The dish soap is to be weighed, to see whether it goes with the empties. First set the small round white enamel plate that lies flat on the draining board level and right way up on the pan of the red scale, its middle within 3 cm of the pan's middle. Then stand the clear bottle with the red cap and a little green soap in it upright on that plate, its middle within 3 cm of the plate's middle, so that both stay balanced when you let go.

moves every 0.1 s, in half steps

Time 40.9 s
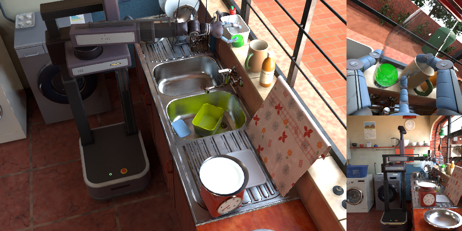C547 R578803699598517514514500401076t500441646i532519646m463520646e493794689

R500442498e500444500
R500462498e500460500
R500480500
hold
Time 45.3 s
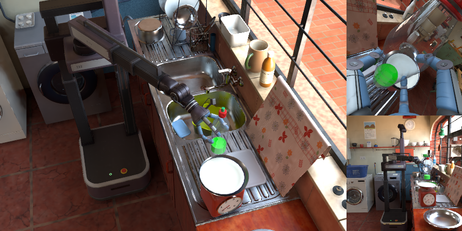C547 R538811513564540435430495428076t500441646i532519646m463520646e480787573

R507500365500510500500
R505500375500510500500
R507498397500508500500
R504498418
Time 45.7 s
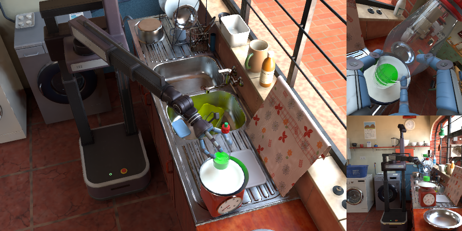C547 R539811493561540431427495432076t500441646i532519646m463520646e484787555

R502498443500504500500
R502498463
R501498480
R498498490500502500500
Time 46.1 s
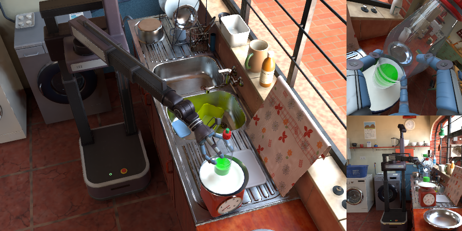C547 R539811487560540431426495433076t500441646i532519646m463520646e486787548

hold
hold
hold
R500500502
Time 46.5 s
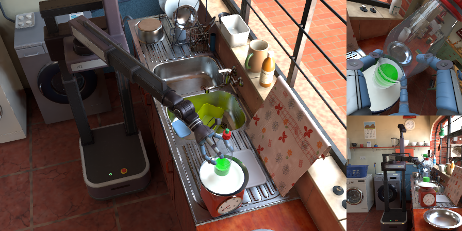C547 R539811486560540430426494433076t500441646i532519646m463520646e486787548

R500504502
R500518502e500518500
R500536500e500536500
R500554500e500550498
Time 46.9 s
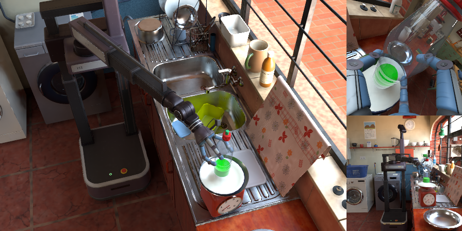C547 R539814487559540430426494433076t500441646i532519646m463520646e486788548

R500560500e500558498
R500554500e500556500
R500538500e500540500
hold
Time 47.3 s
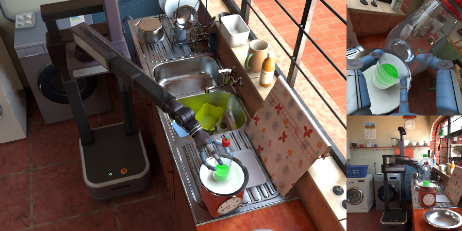C547 R539822487559540430426494433076t500441646i532519646m463520646e486797548

hold
hold
hold
Rt500514500i496494499m505494499
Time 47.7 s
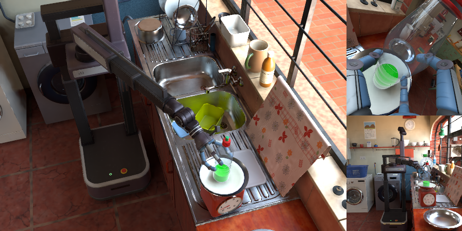C547 R539823487560540430426495433076t500441646i533519646m464521646e486798548

Rt500504500i499498500m501497500
Rt500499500i501500500m499500500
Rt500498500i501500500m498500500
Rt500499500i502500500m497500500
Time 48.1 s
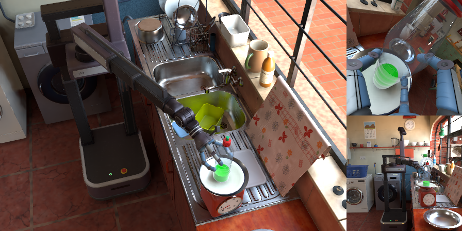C547 R539823487560540430426495433080t500438646i534520646m463522646e486798548

Rt500499500i502501500m497501500
Rt500495500i508504500m491504500
Rt500488500i517510500m484509500
Rt500485500i522513501m482511501
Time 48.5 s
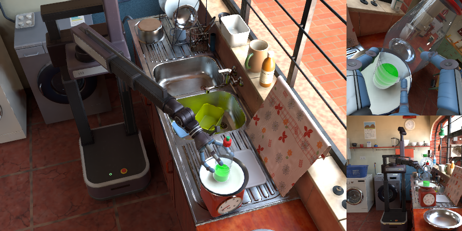C547 R539823487559540430426495433103t500430646i546526647m451527646e486798548

Rt500485500i521513500m482511500
Rt500492501i518511500m484510500
Rt500496500
hold
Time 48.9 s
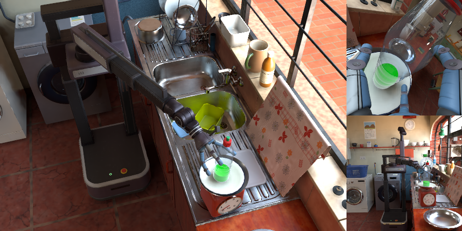C547 R539823487559540430426495433142t500418647i567539647m433539647e486798548

hold
Rt500502500
Rt500504500
hold
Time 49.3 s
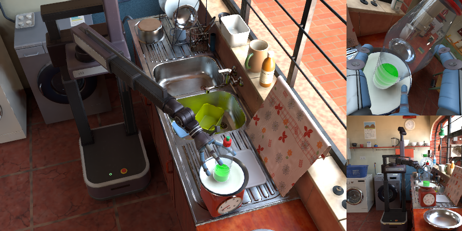C547 R539823487560540430426495433141t500421647i568539647m432539647e486798548

hold
R496500503
R486500515
R473500531
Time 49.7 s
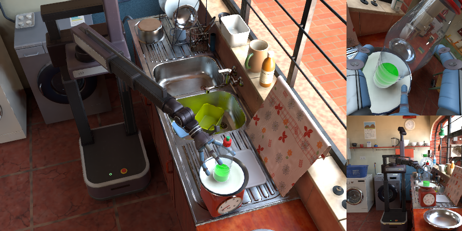C547 R538823488559540430426495433140t500422646i568539647m432539647e486798549

R456500550
R442500565
R430500579
R424500586
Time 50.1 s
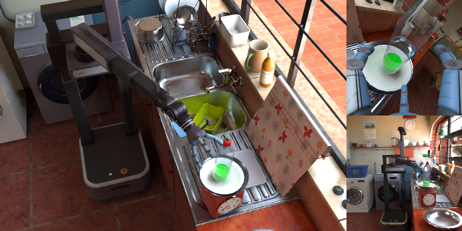C547 R531823496559540430426495433140t500422646i568539647m432539647e478798558

R424500588
R429500583
R441500569
R453500555
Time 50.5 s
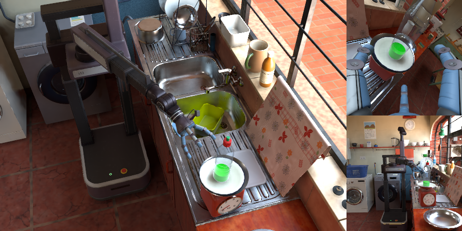C547 R518823511560540430426495433141t500422646i568539647m432539647e466798571

R466500538
R478500526
R488500514
hold
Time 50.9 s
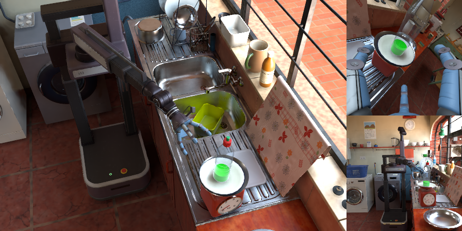C547 R515823515560540430426495433141t500422646i568539647m432539647e462798576

hold
hold
hold
hold
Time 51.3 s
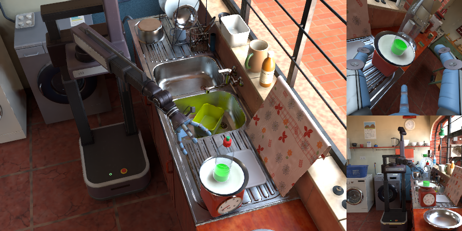C547 R515823515560540430426495433141t500422646i568539647m432539647e462798577

hold
hold
hold
hold
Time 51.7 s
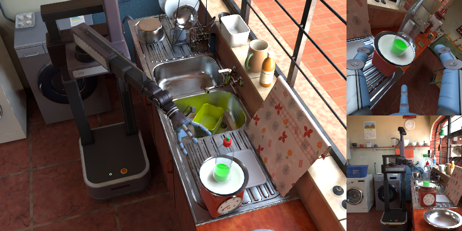C547 R515823515560540430426495433141t500422646i568539647m432539647e462798577

hold
hold
hold
hold
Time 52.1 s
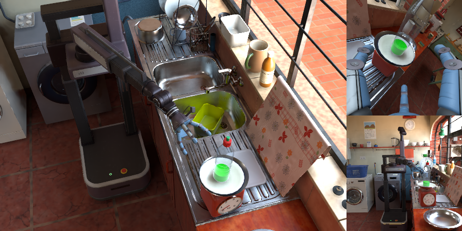C547 R515823515560540430426495433141t500422646i568539647m432539647e462798577

hold
hold
hold
hold
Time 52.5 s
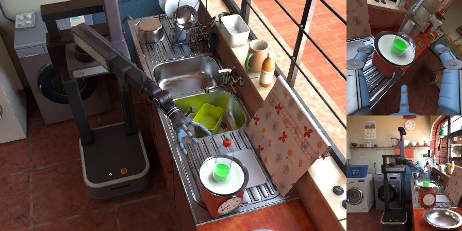C547 R515823515560540430426495433141t500422646i568539647m432539647e462798577

done
